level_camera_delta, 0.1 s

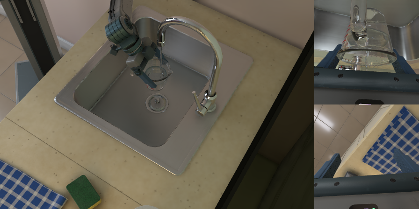R -651 970 369, 0 100 0, 98 0 21, 110. L 3 1068 743, 59 77 -25, 39 0 92, 95. Camera 2055, 0 87 50, 100 0 0

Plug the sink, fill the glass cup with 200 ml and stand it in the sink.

R500500500500500500500 L499498500500500500490
